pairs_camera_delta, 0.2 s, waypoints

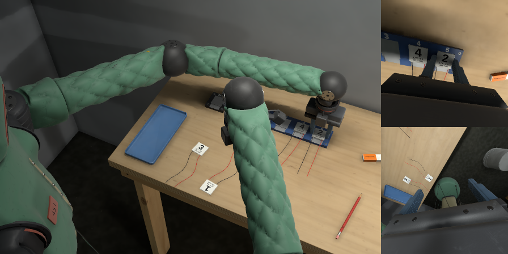R 123 72 1146, 6 65 76, 30 71 -63, 110. L 419 16 1507, 5 65 76, 88 32 -34, 39. Camera 1202, -6 -65 -76

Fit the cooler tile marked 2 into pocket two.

R: position x=+0 y=+0 z=+0 rotation rx=+0.0 ry=+0.0 rz=+0.0 | L: position x=+0 y=-6 z=-7 rotation rx=-0.1 ry=+0.1 rz=-0.1 grip=-5
